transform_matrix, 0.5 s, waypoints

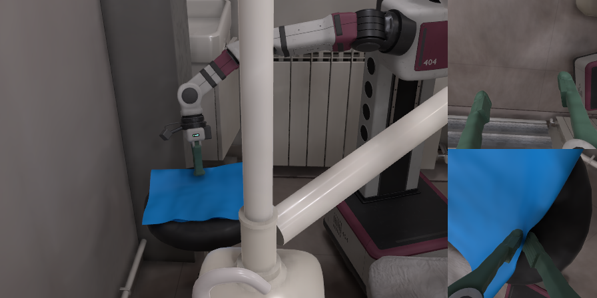R 94 -698 589, 38 -2 -92, -92 4 -38, 2. L 412 569 703, 0 0 -100, 0 -100 0, 100. Camera 1366 -892 1446, -83 18 -52, 23 97 -4
right matrix: -0.044 -0.922 0.384 0.094 -0.999 0.040 -0.018 -0.698 0.001 -0.385 -0.923 0.589; gripper: 0.002
left matrix: 1.000 0.000 -0.001 0.412 0.000 -1.000 0.000 0.569 -0.001 0.000 -1.000 0.703; gripper: 0.100

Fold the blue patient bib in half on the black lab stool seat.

right matrix: 0.022 -0.840 0.542 0.064 -0.999 -0.034 -0.013 -0.693 0.029 -0.541 -0.840 0.583; gripper: 0.000
left matrix: 1.000 0.000 0.000 0.412 0.000 -1.000 0.000 0.569 0.000 0.000 -1.000 0.703
